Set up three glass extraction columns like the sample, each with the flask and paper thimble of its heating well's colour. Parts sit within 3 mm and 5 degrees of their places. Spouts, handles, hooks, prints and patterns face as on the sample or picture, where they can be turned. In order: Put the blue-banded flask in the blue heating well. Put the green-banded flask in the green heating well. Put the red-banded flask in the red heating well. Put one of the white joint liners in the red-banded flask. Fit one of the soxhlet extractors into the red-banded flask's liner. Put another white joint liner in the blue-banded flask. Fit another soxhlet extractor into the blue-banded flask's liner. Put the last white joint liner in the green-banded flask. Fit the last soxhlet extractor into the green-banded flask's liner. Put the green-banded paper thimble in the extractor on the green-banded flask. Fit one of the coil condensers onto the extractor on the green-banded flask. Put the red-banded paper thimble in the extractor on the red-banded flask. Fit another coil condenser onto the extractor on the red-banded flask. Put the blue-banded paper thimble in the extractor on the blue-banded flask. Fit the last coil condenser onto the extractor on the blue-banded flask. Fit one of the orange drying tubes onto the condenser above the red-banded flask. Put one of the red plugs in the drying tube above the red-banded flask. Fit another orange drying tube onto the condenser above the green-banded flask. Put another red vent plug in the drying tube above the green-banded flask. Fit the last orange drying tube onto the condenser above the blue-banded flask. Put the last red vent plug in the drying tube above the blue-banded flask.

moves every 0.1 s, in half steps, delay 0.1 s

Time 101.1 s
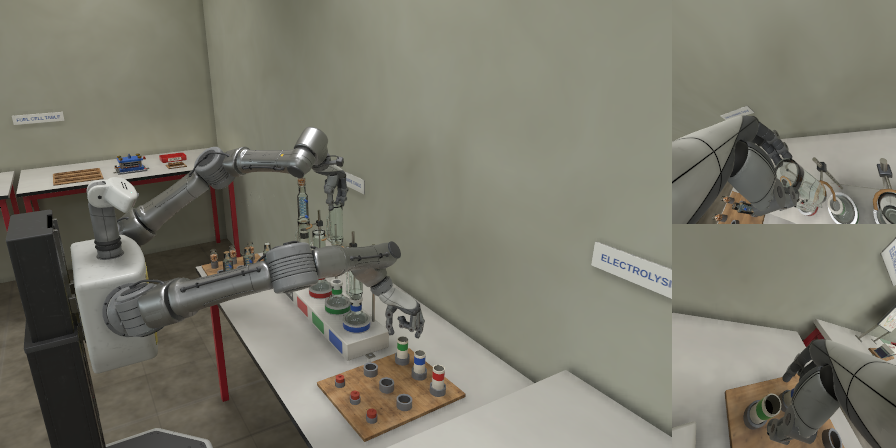C520 R543704571500600500595500470037t513514634i517588635m506547580r489543571e470623512 L496625629500600500454500411036t514477634i526426635m507424635r489453560e403597640

Lt504472492
Lt504472492
Lt504472492m499514495
Lt504472492
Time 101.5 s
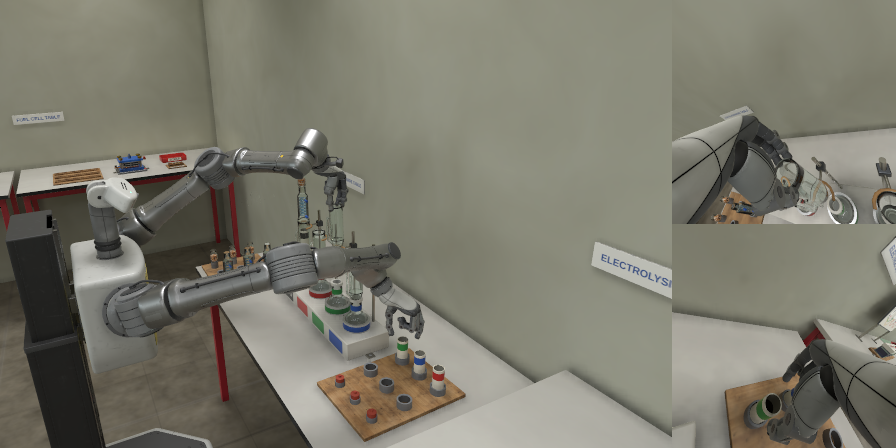C520 R543704571500600500595500470037t513514634i517588635m506547580r489543571e470623512 L496625629500600500454500411036t514477634i526426635m507424636r489453560e403597640

L495498502t504472492
R496496505 L493498505t504472492
Lt504472492
Lt504472492
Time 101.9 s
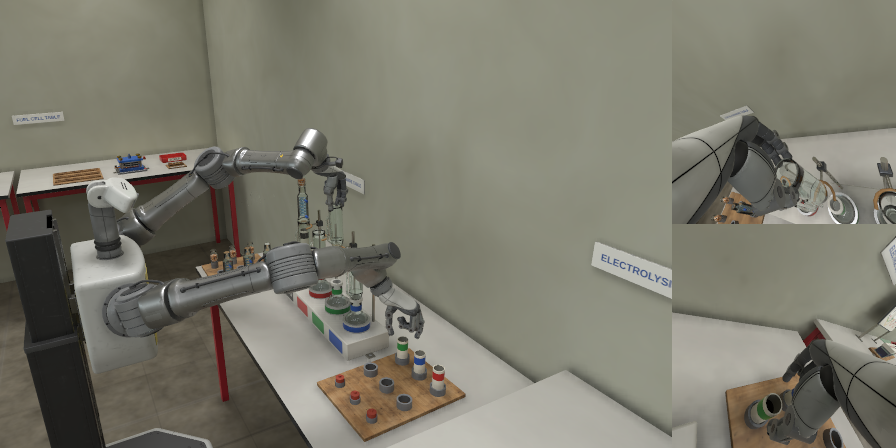C520 R543704571500600500595500470037t513514634i517588635m506547580r489543571e470623512 L496626629500600500454500411036t514477634i526426635m507424636r489453560e403597641

Lt504472492
L496498500t504472492
Rt500499500i500499500 Lt504472492
R496506500499500497500t500502500i499496500 Lt504472492
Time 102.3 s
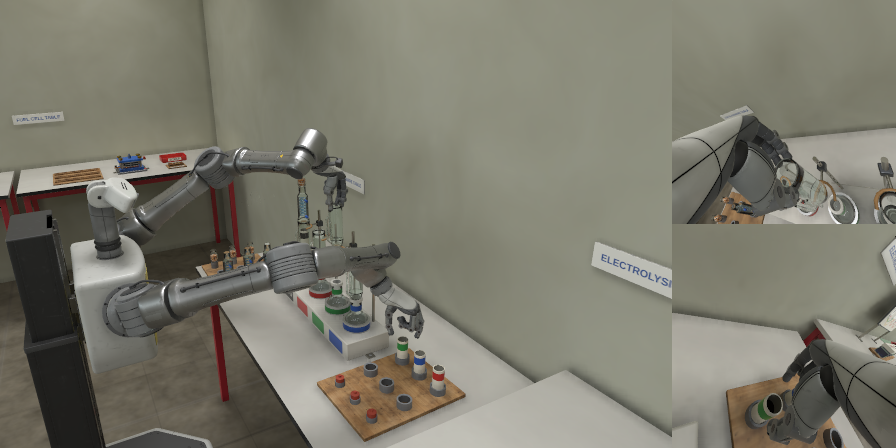C520 R543704571500600500595500470037t513514634i517588635m506547580r489543571e470623512 L496626629500600500454500411036t514477634i526426635m507424636r489453560e403597641

R493518501497500492500t501506500i500492500 Lt504472492
R493522501t502509500i500490500 Lt504472492
R496518500t501509500i500489500 Lt504472492
R496510498t501508500i500489500 Lt504472492
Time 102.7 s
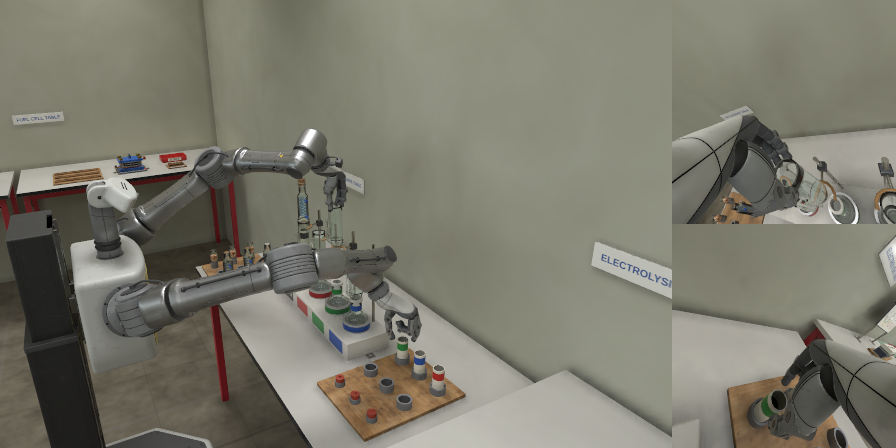C520 R543708571503600499595497470025t514521634i517579635m506547580r489543571e470624513 L496626630500600500454500411036t514477634i526426635m507424636r489453560e403597641

Rt501508500i500489500 Lt504472492
R497498501t502509500i500495500 Lt504472492
R497498501t500501500 Lt504472492
Rt500502499i501495498m500500499r500500498 Lt504472492
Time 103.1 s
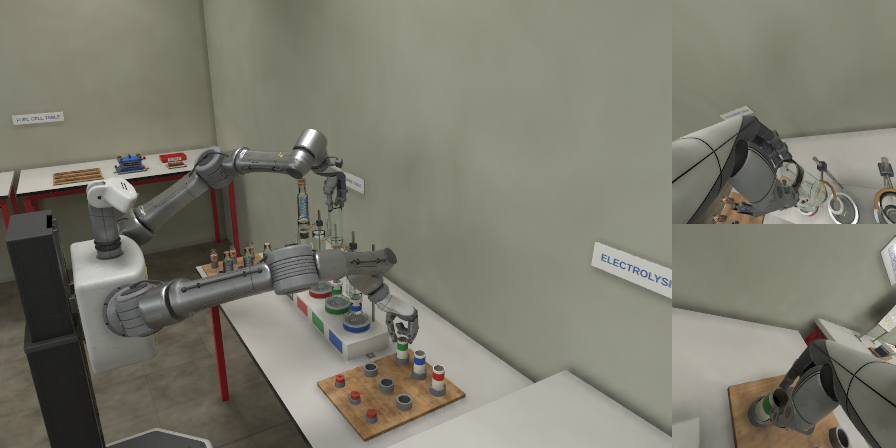C520 R543709571503600499595497470014t515528635i516571636m506547580r489543571e470625513 L496626629500600500454500411036t514477634i526426635m507424636r489453560e403597641

Rt500501499m500500497r500500497 Lt504472492
Rt500506499i500493499r500500497 Lt504472492
Ri500495500m500500497r500501497 Lt503472492
L496498500500496500500t503472492
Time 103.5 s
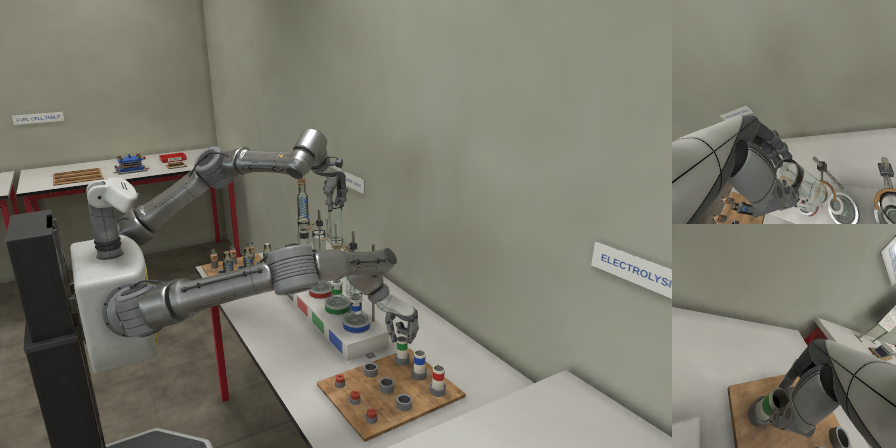C520 R543709571503600499595497470015t515527634i516569636m507547577r489543568e470625513 L496626630500600500454500411036t514477634i526426635m507424636r489453560e403597641

L496502500501490503500t503472492
Rt500505499i501494498m500500498r500500499 L496506498503488504500t503472492
L496510500501492503500t503472492
L496518500t503472492
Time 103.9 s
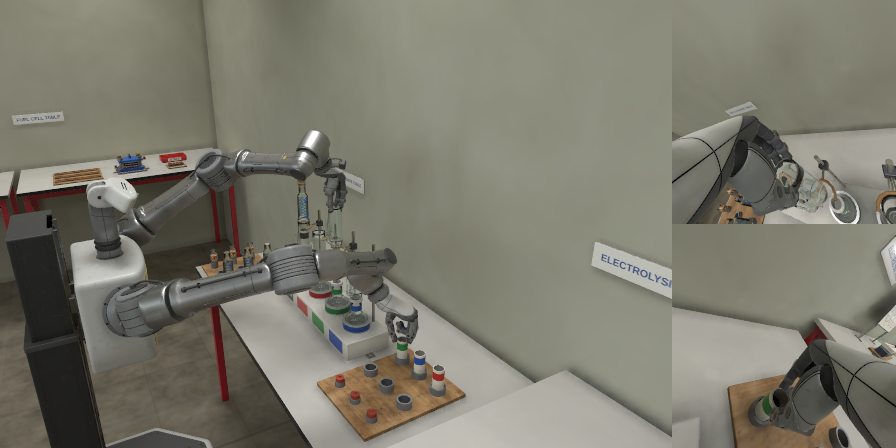C520 R543709571503600499595497470015t515527634i517569636m507547574r489544566e470625513 L496627629498600501460500408036t514477634i526426635m507424636r489453560e404598637

L494534504t503472492
L495550502t503472492
L497564501t503472492
L497568501t503472492e509524522
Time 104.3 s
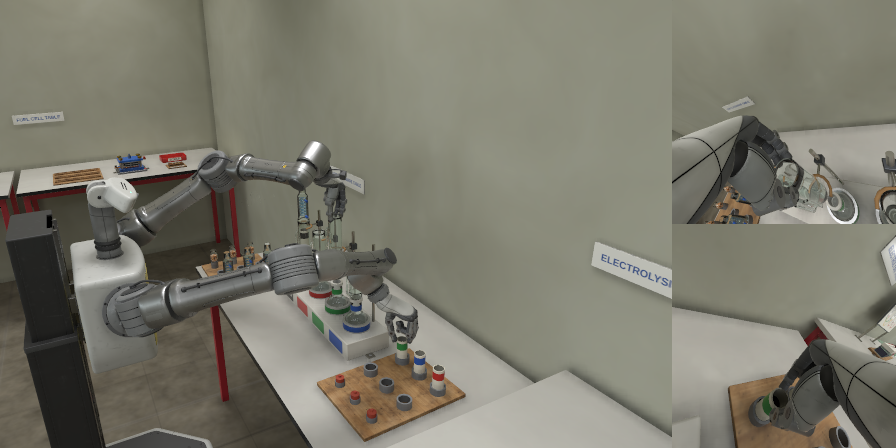C520 R543709571503600499595497470015t515527634i517569636m507547574r489544566e470625513 L496636629498600501460500408036t514477634i526426635m507424636r489453560e405600642

L497564501t503472492
L496554500t503472492
L495540502t503472492
L496528503t503472492
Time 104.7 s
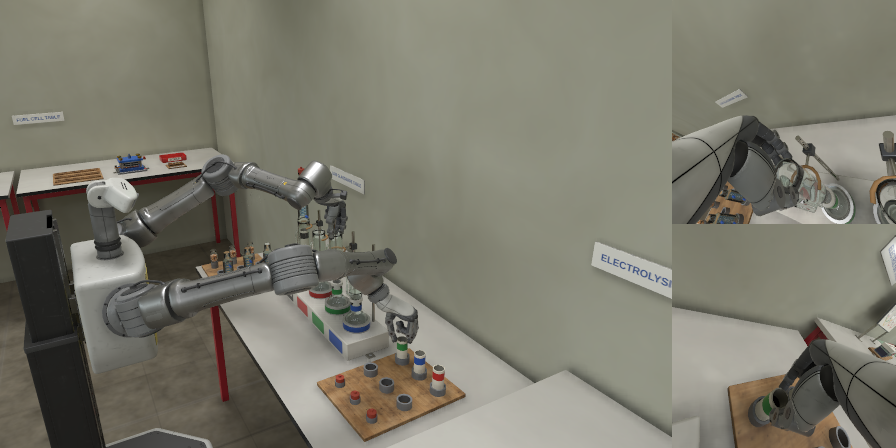C520 R543709571503600499595497470015t515527634i517569636m507547574r489544566e470625513 L496650629498600501460500408036t514477634i526426635m507424636r489453560e406605647

L497522501t503472492
L496522498t503472492
L496522500t503472492
L497524501t503472492
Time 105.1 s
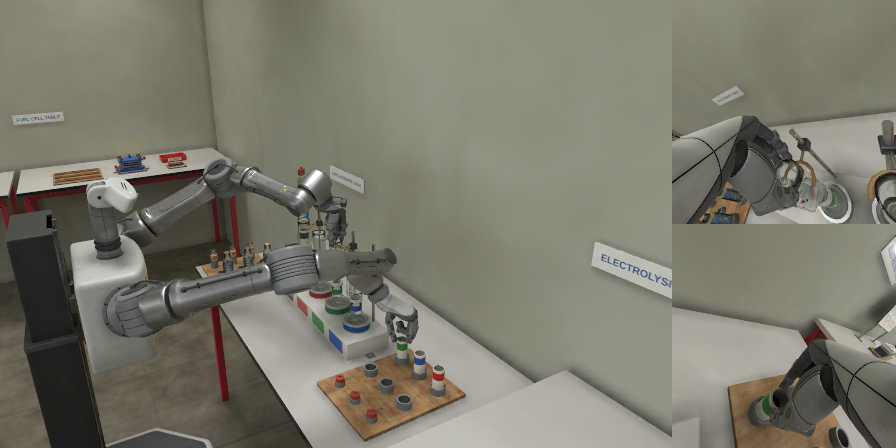C520 R542709571503600499595497470015t515527634i517569636m507547574r489544566e470625513 L496655629498600501460500408036t514477634i526426635m507424635r489453560e407607649

L499524502t503473492
L497518501t503473492
L496510500t503472492
Lt503472493i498513497
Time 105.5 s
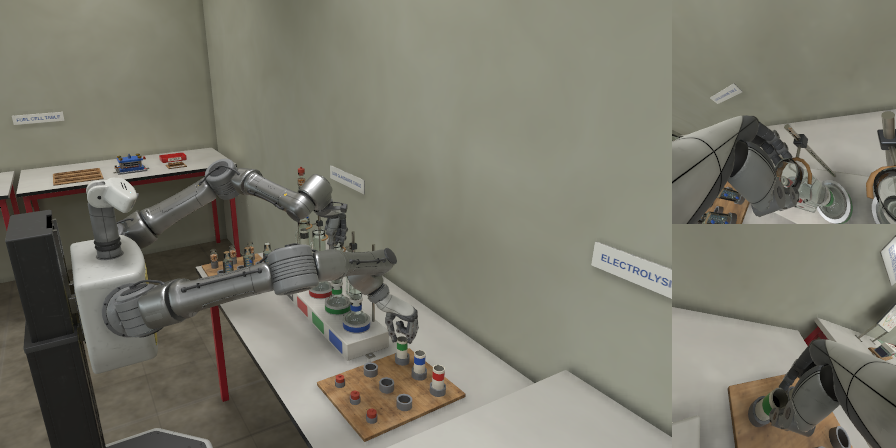C520 R543709571503600499595497470015t515527634i517569636m507547574r489544566e470625513 L496658629498600501460500408036t514477634i526426635m507424635r489453560e407609650

Lt503472493
Lt503472493
Lt503472492
Lt503472492
R497494501 Lt502483496i499508498m500508497
R497486501 L497504501t500497500i500501500m500502500
R497476501 L497502501t500501500i500499500m500499500
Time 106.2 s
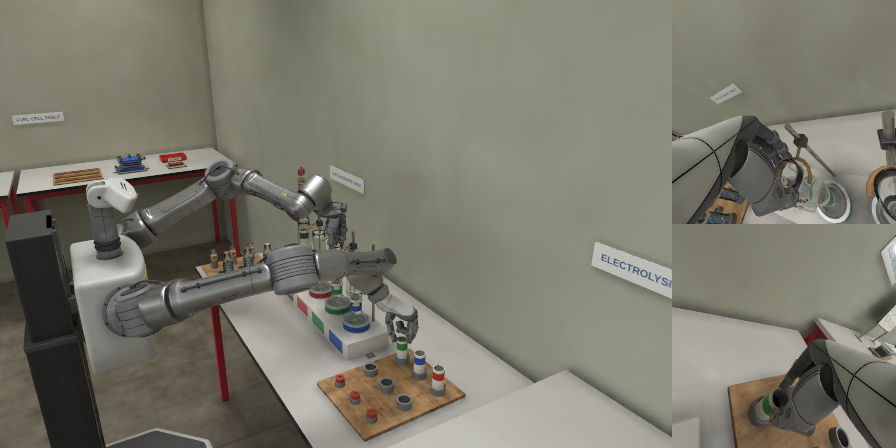C520 R543709571503600499595497470015t515527634i517569636m507547574r489544566e470625513 L496658629498600501460500408036t514477634i526426635m507424635r489453560e407609650

R497462501 L498500499
R497448501 L496494498t500500499i500499500m500499500
R497438501 L496482500i500499500m500499500
R497430501 L495470502t499503500i500496500m500496500e499488488
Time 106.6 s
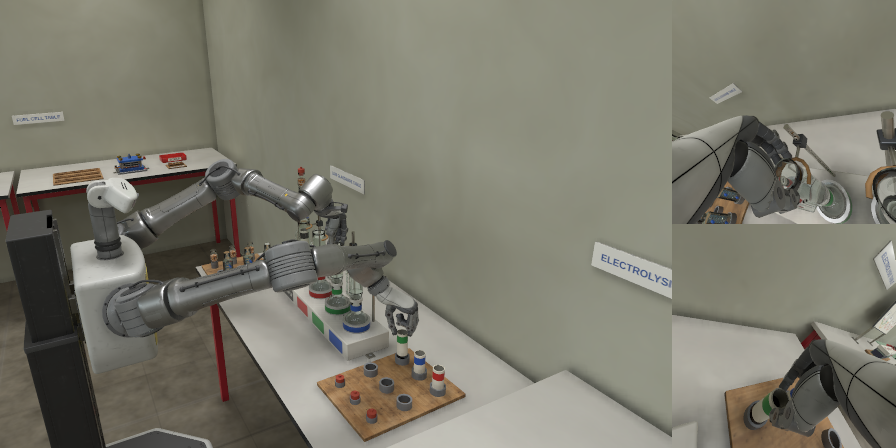C520 R543700571503600499595497470015t515527634i517569636m507547574r489544566e468620511 L496658629498600501460500408040t514480634i526424636m507422636r489453560e407608650

R496418505500502500500 L492464503500502500500t499506501i500492500m500492500r500502504
R492408507499504502500 L480464506501508498500t499508500i500489500m500490500r500501505
R489408510499504502500 L455470516501516498500t499506500i500491500m500492500r500501506
R483408516501504503500e485466517 L432478527498522499500r500501506
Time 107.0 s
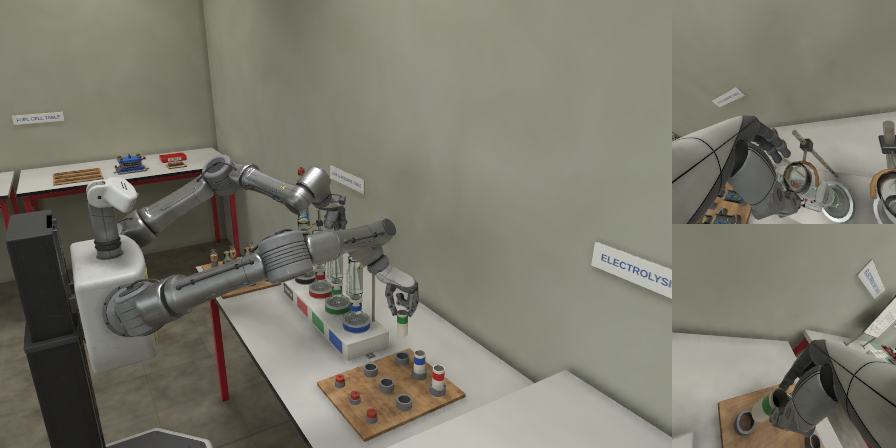C520 R542685572503600499595497468015t515527634i517569636m507547574r489544566e466615511 L494651630498600501458500409054t513485634i526416636m507414636r489454564e405604651

R479408521502506501500 L412488535497528501500t500501500
R474412525500504500500 L402496542497530501500r500502504
R473416529499502502500 L401504548497530501500e417490602
R469418532 L406510552497530501500
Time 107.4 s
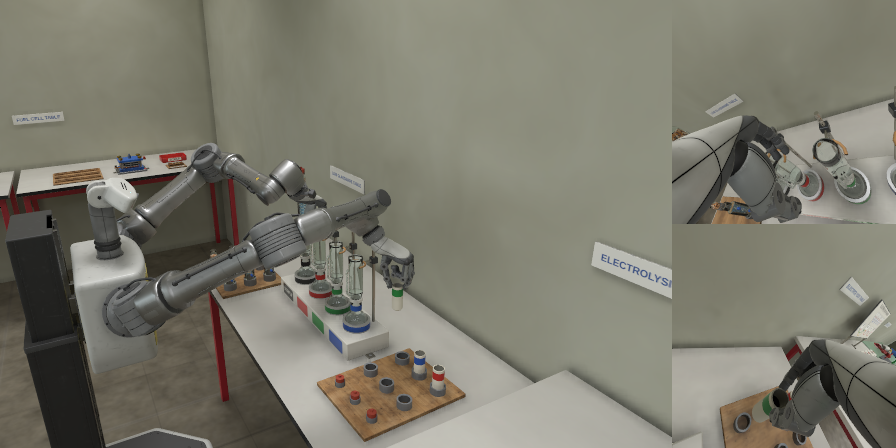C520 R538665576502600500594498465015t515527634i517569636m507547574r489544566e462606513 L477649637499600501441500420061t512488634i526411636m507410635r489456570e390599671

R467420535 L411518559499530502500
R464422538 L416526564499530502500
R463424540499498502500 L422532569497530501500
R459428544 L427534574498528499500e401538577
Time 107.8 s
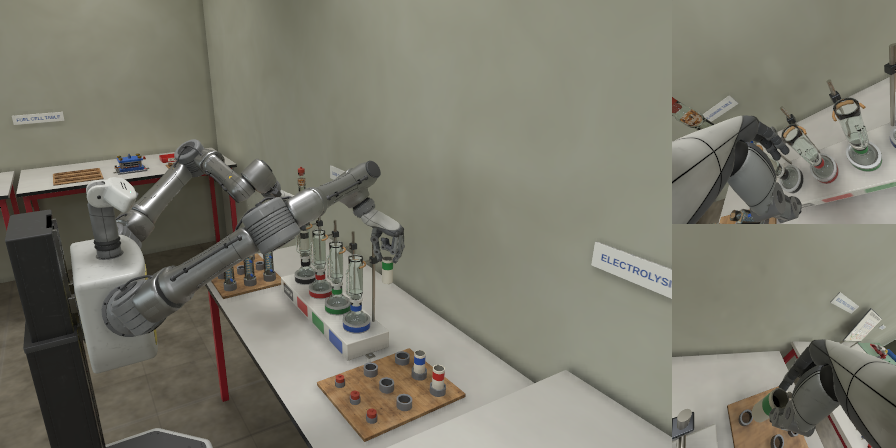C520 R531646585501600499594499465015t515527634i517569636m507547574r489544566e458598521 L456654651500600501422500437061t512488634i526411636m507410635r489457571e365603697

R455434547 L430536573500528500500e399538567
R451440552500498500500 L430538571499528502500e396542559
R448450557 L430538571499530502500e393544551
R446464561 L432538572500530500500e390542540
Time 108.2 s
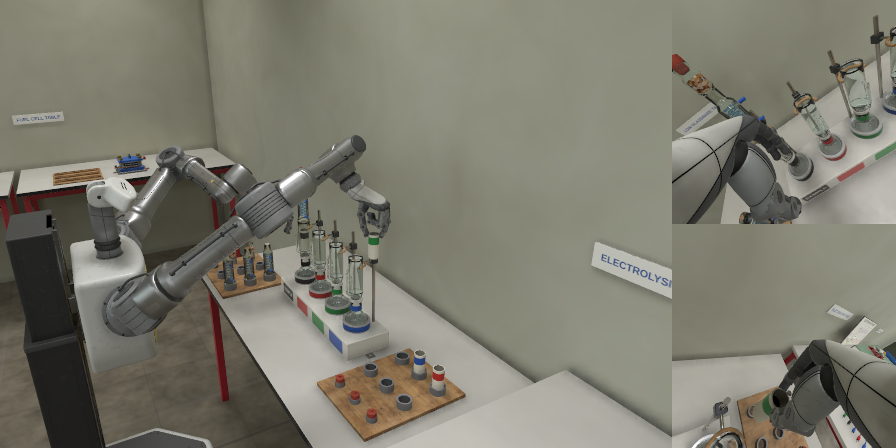C520 R522634594500600499594500466015t515527634i517569636m507547574r489544566e454593527 L443661665500600500412500453061t512488634i526411636m507410635r489457571e348610707

R444476566 L432536572500528500500
R442488570 L434536573499528502500
R444496571 L436536573499530502500
R446502570 L436536573500530500500
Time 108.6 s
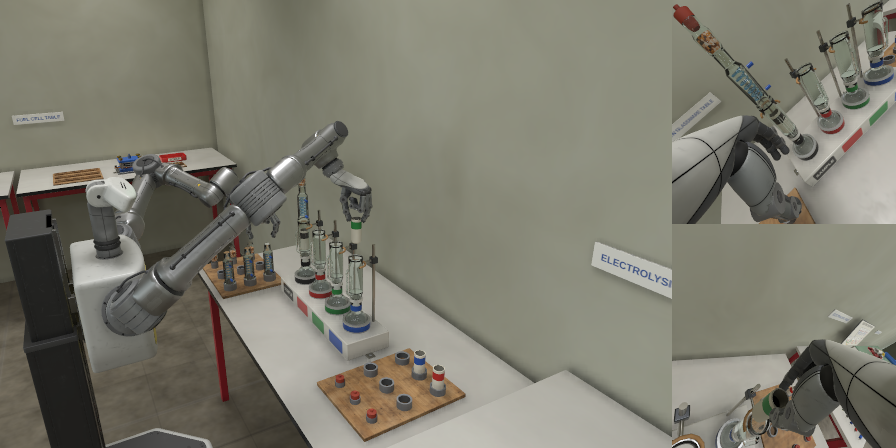C520 R510628609500600499594500467015t515527634i517569636m507547574r489544566e450590539 L428669681500600500403500474061t512488634i526411636m507410635r489457571e323618714

R449508569 L438536574500530500500
R453514562 L444538571500528500500
R464520547502500501500 L453542560500526500500
R476522531 L467540542500522500500
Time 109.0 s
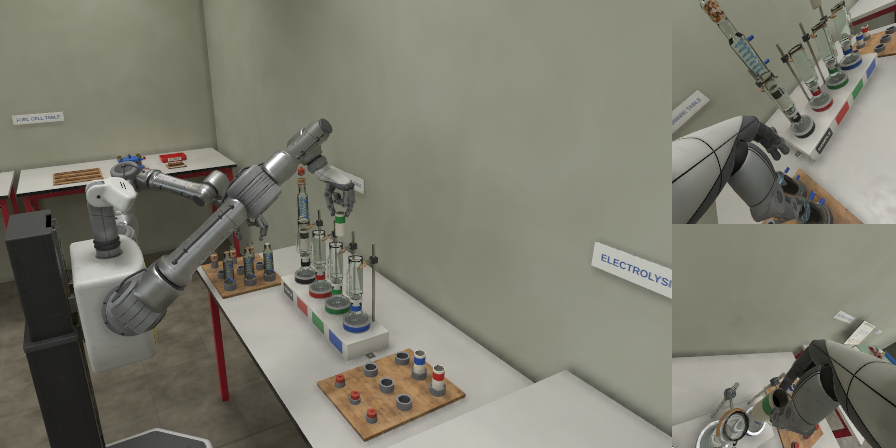C520 R499630625500600499594500467015t515527634i517569636m507547574r489544566e446590551 L415678697500600500400500496061t512488634i526411636m507410635r489457571e302623713

R489520514 L482532520502514501500
R496514503 L494520504
R500506496 L499508497
R498500495 L499502497
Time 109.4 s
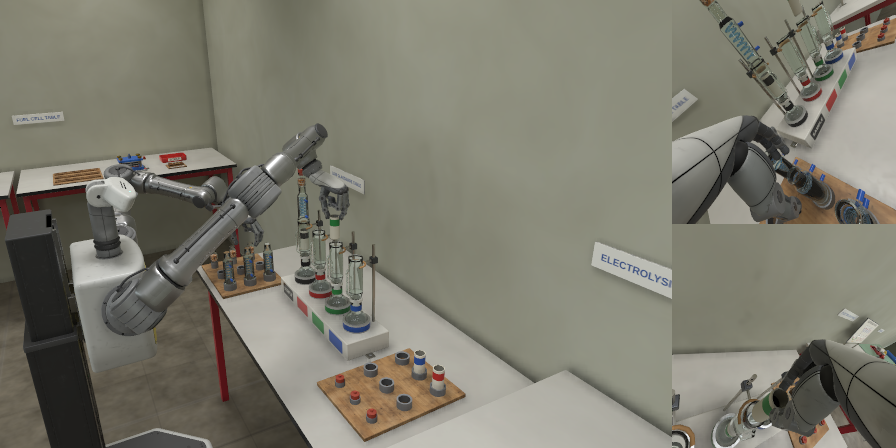C520 R496634630500600500594500467015t515527634i517569636m507547574r489544566e446592555 L411685704500600500400500508061t512488634i526411636m507410635r489457571e297625712

hold
hold
hold
hold
R501498494 L501496494
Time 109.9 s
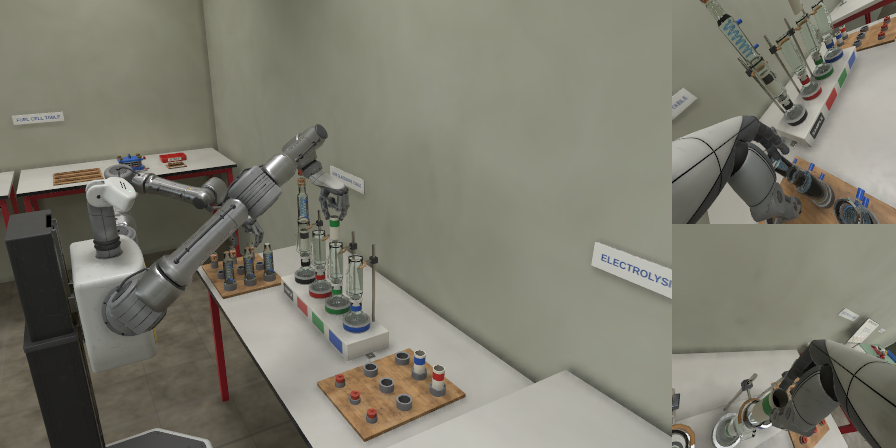C520 R496635629500600500594500467015t515527634i517569636m507547574r489544566e446592554 L410686704500600500400500507061t512488634i526411636m507410635r489457571e297625712

R502500492 L503496493
hold
hold
hold
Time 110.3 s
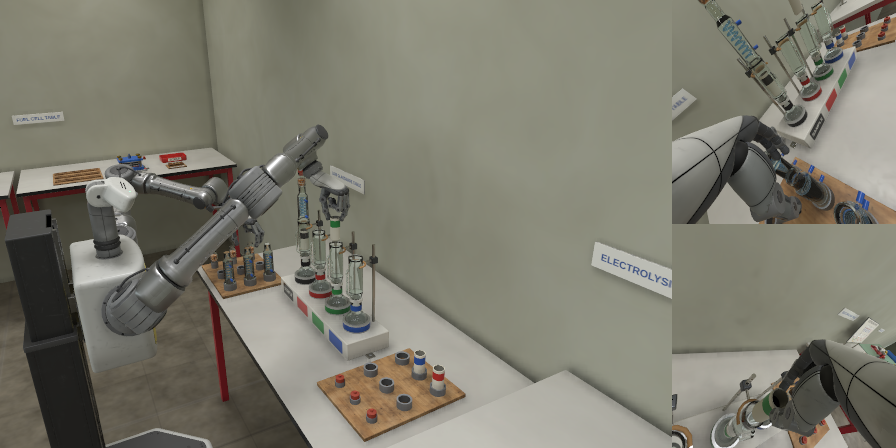C520 R496635629500600500594500467015t515527634i517569636m507547574r489544566e447592554 L411686703500600500400500507061t512488634i526411636m507410635r489457571e298625712

R496504498500500496500 L499514497500502500500t500498500i500501500m500501500
R496514498501500494500 L499530497t501495500i500504500m500505500
R498528499500500496500 L499530497t501495500i500505500
R499538497e505510503 L499522497t501495500i500505500m500505500
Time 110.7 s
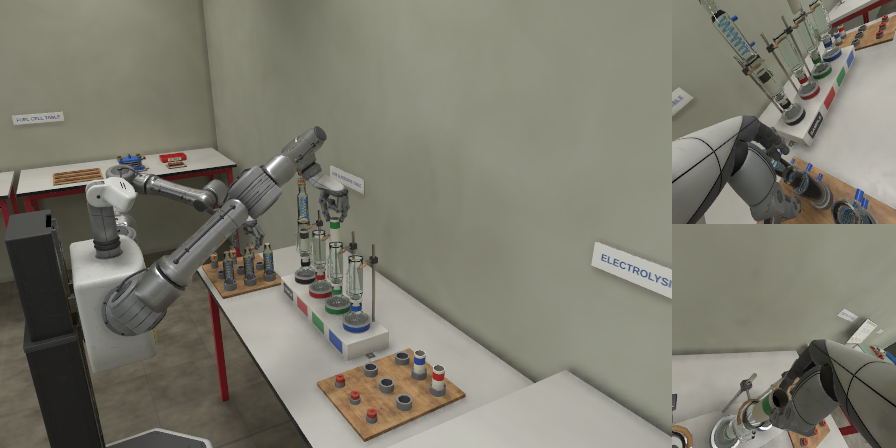C520 R496637629502600500594498467015t515527634i517569636m507547574r489544566e447592553 L411689703500600500400500508058t513486634i526412636m507412636r489457571e299626713

R500542496 L499512497t501496500i500505500m500505500
R500542496 Lt501496500i500505500m500505500
R499542497 Lt501497500i500506500m500505500
R499540497 Lt501497500i500506500m500505500
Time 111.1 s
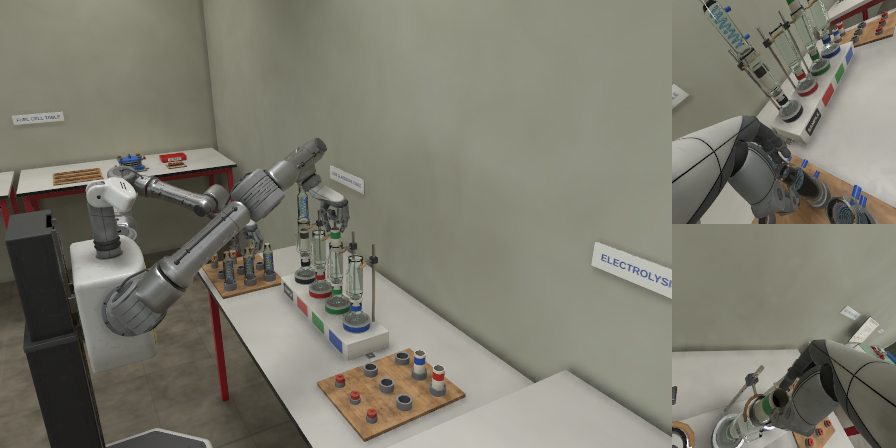C520 R496647629503600499594497467015t515527634i517569636m507547574r489544566e449595553 L411693703500600500400500508044t514480634i526420636m507420636r489457571e299627713

R499530497 Lt501497500i500506500m500505500
R497518496 Lt501497501i500506500m500505500
R497508496 Lt501496501i500506500m500505500
Lt501496500i500506500m500505500
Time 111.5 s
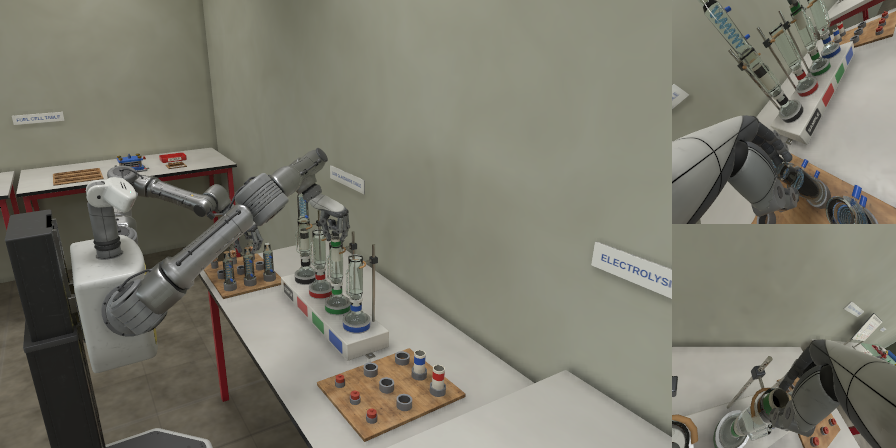C520 R496653629503600499594497467015t515527634i517569636m507547574r489544566e450596553 L411693703500600500400500508033t514476634i526428636m507426636r489457571e299627713

Lt501494500i500506500m500506500
Lt501494500i500506500m500506500
Lt501495500i500506500m500506500
Lt501495500i500506500m500506500
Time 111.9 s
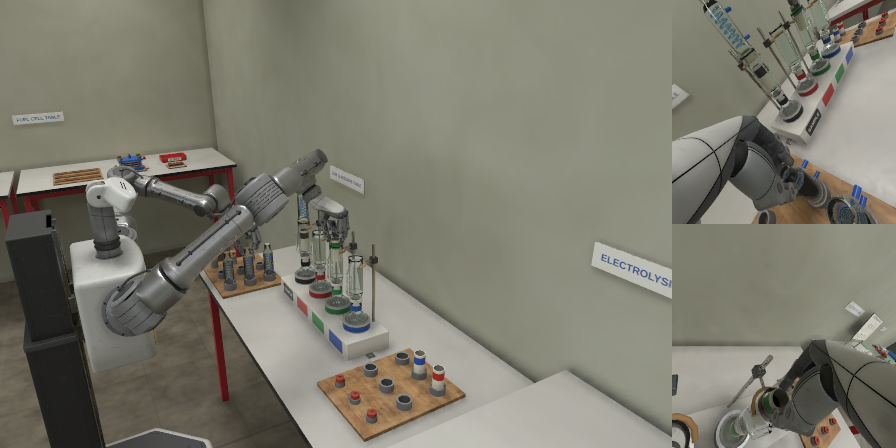C520 R496653629503600499594497467015t515527634i517569636m507547574r489544566e451596553 L411693703500600500400500508021t515471634i526434636m507432636r489457571e299627713

Lt501493498i499504498m500503498
Lt502482495i498507497m500506496r500499497
Lt503473490i497511495m499511494r500500497
Lt503473490i497513495m499512494r500500497
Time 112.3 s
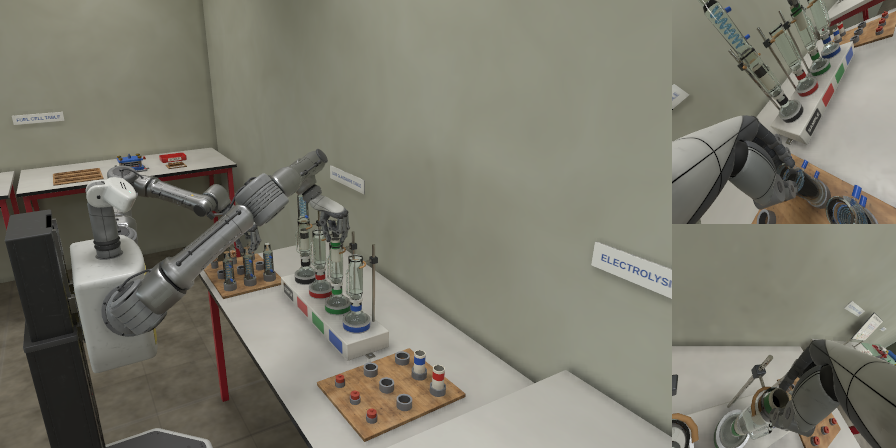C520 R496653629503600499594497467015t515527634i517569636m507547574r489544566e450596553 L411693703500600500400500508017t515468634i526436636m507434635r489456570e299627713

Rt501503500i500498500 Lt503473490i497514494m499514494r500500497
Rt500501500i500499500 Lt502474491i498515494r500500497
Rt500499500i500501500 Lt502474491r500500497
Lt502474491r500499497
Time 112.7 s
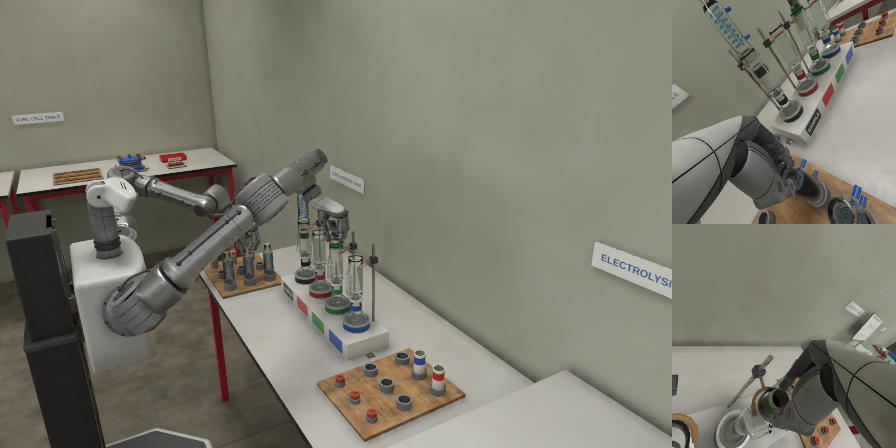C520 R496653629503600499594497467016t515526635i517570636m507547574r489544566e450596553 L411693703500600500400500508015t516467634i526436635m506435635r489456566e299627713

Rt500499500i500501500 Lt502474490i497514495m500513494r500499497
Rt500499500i500501500 Lt502474490r500499497
Rt499496500i500505500 Lt502474490
Rt499493500i500510500m500500502r500499503 Lt502474491r500499498
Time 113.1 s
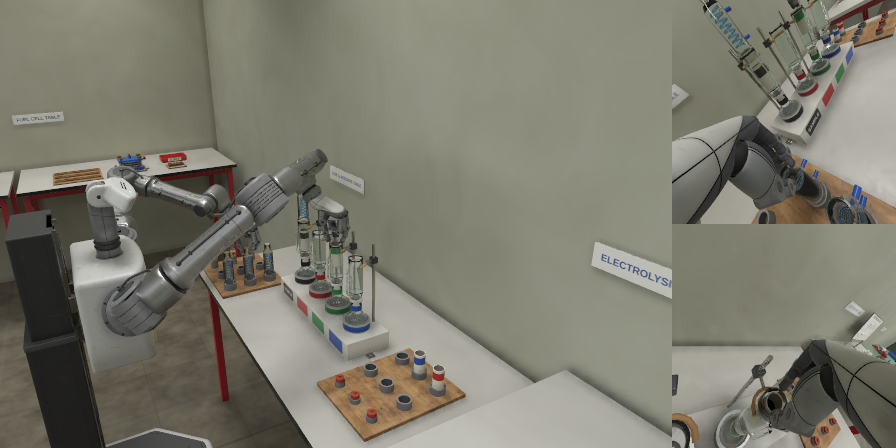C520 R496653629503600499594497467018t514525635i517571636m507547574r489544566e450596553 L411693703500600500400500508015t516467634i527437635m506435635r489455562e299627713

Rt499491499i500512499r500499504 Lt502474491
Rt499495499m500500502r500500504 Lt502474491r500498499
Rt500499500m500500504 Lt502474491
Ri499501500m500500504 Lt502474491
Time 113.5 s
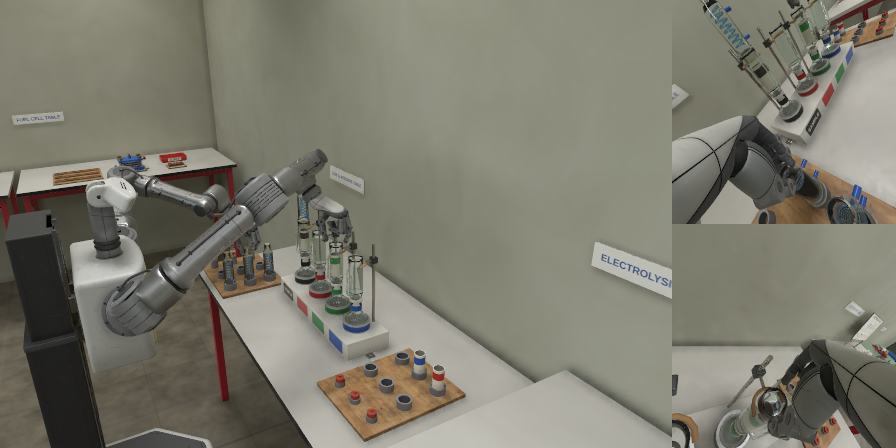C520 R496653629503600499594497467032t513516634i517583635m507547576r489543570e450596553 L411693703500600500400500508015t516467634i527437635m506435635r489454560e299627713

Rr500500501 Lt502474491
Rt500501500 Lt502473491
Lt502473491
Lt502473491
Lt502474490
Lt502473490
Lt502473490
R499488497t499496500i500504501 Lt502474490
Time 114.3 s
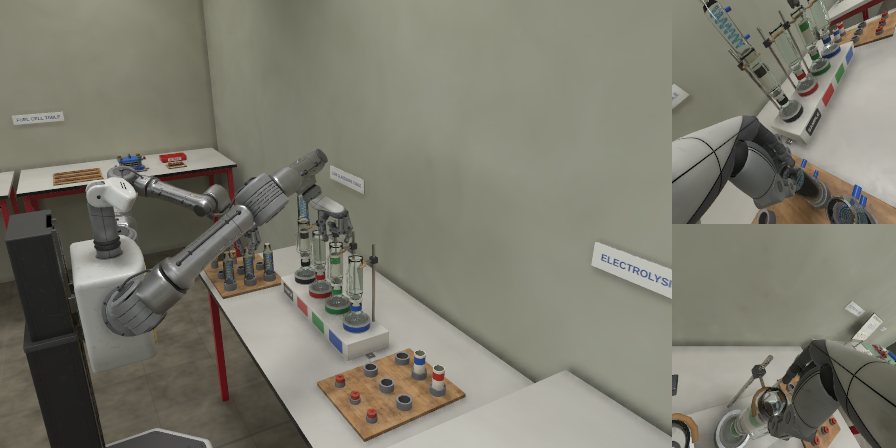C520 R496653629503600499594497467031t513518634i516584635m507547580r489544571e450596553 L411693703500600500400500508015t516467634i527437635m506435635r489453560e299627713

R499472497t499493500i500507501 Lt502474490
R497458496t498490500i500510500 Lt502474490
R498456495t498489499i500510499 Lt502474490
R500464496t498489499i500511499 Lt501474490
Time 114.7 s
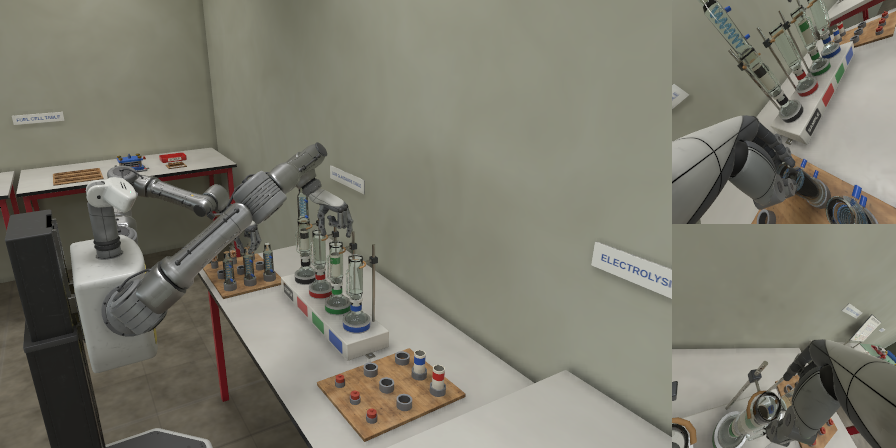C520 R496647629503600500594497467044t512509634i516593636m507547580r489544571e449595553 L411693703500600500400500508015t516467634i527437635m506435635r489453560e299627713

Rt498489500i500511500 Lt501474491
R499496497t498490500i500510500 Lt501474491
Rt499490499i501510499 Lt501474491
Lt501474491
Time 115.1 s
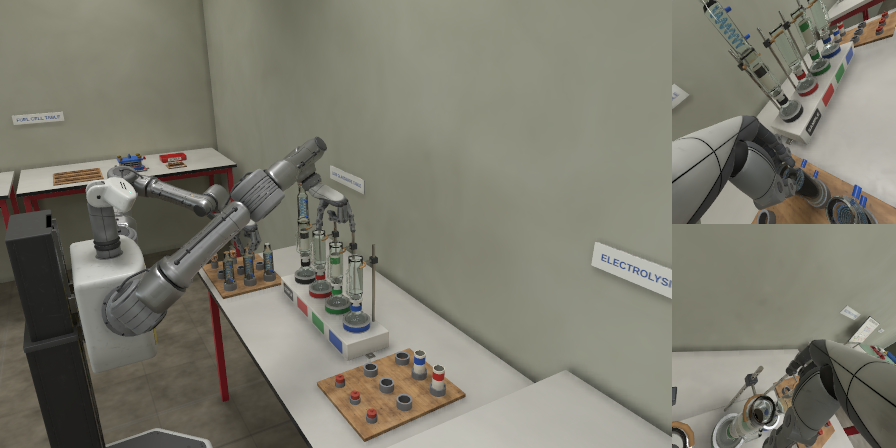C520 R496644629503600500594497467066t510495634i516607635m507547580r489544571e448594553 L411693703500600500400500508015t516468634i527437635m506435635r489453560e299627713

R499498497 Lt501474491
Lt501474490
Rt500499500 Lt501473490
Ri509511496m499498492 Lt501473491
Ri509508497 Lt501474491
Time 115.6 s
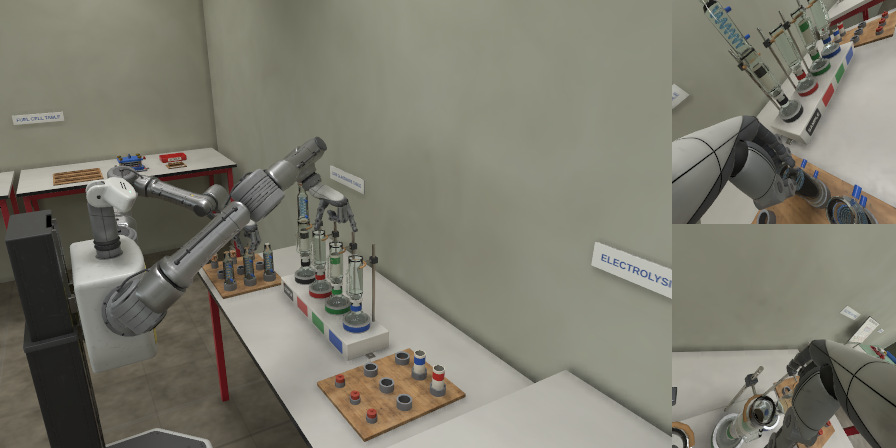C520 R496644629503600499594497467074t509490633i517613634m507547579r489544571e448594553 L411693703500600500400500508015t516468634i527437635m506435635r489453560e299627713

Ri507507497m499498493 Lt501474490i496514494
Ri502508495m500498496 Lt501474490
Ri501511494 Lt501473491
Ri501512493 Lt501473491m500512495
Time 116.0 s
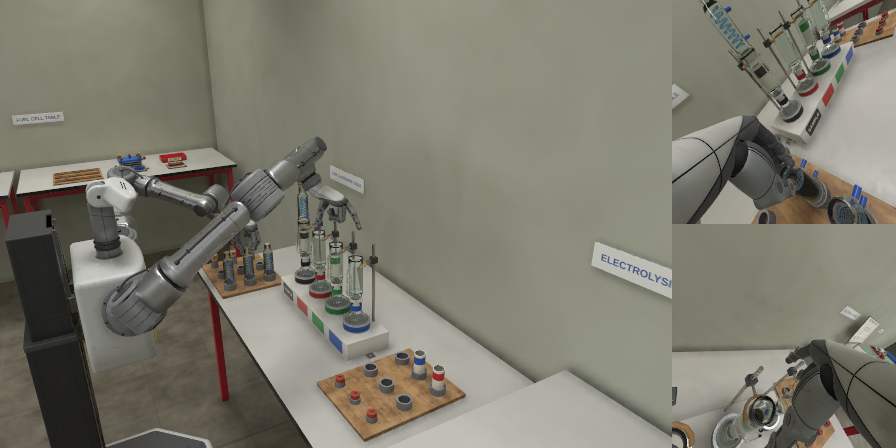C520 R496644629503600499594497467079t509490633i526625629m506544570r489544571e448594553 L411693703500600500400500508016t516468634i525437635m506435635r489453560e299627713

Ri501513492m500500499 Lt501474491
Ri501511492 Lt501473491
Ri501510492 Lt501473490
Ri501508492 Lt501473490
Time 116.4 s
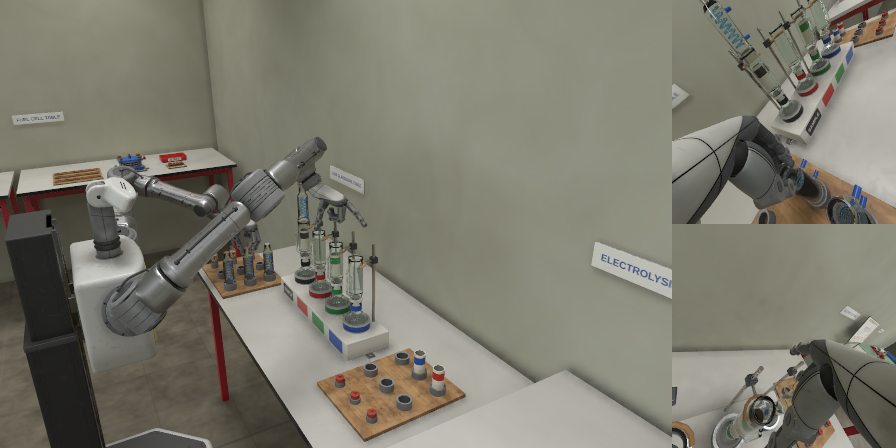C520 R496644629503600499594497467086t509490633i527641619m506544569r489544571e448594553 L411693703500600500400500508016t516468634i525437635m507435635r489453560e299627713

Ri501509491 Lt501473490
Ri501509490 Lt501473490
Ri501507492 Lt501473490
R496498498503502504500i501504496 Lt501473490
